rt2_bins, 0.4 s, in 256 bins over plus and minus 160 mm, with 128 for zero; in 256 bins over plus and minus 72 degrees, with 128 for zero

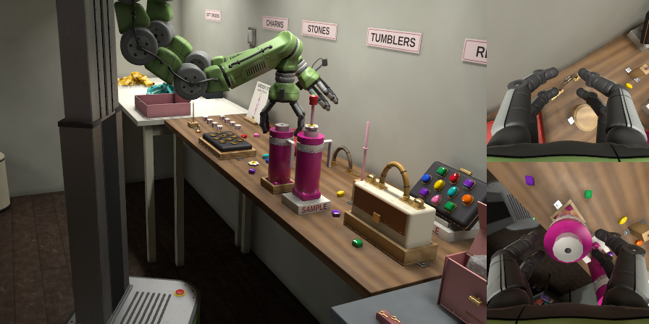R 514 -53 199, 0 0 -100, 99 -12 0, 83, tips 19 -49 147, 18 50 147, -18 49 147, -18 -49 147. L 679 200 240, 71 -7 -70, -9 -100 0, 30, tips 18 23 147, 18 -23 147, -18 -23 147, -18 23 147. Base. Camera 525 -1564 593, -8 94 -32, 99 10 3

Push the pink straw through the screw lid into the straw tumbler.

0 129 128 146 128 127 129 89 128 128 128 128 128 128 128 128 128 128 128 128 128 127 128 128 128 128 199 128 127 128 128 129 128 128 129 128 128 127 128 128 128 128
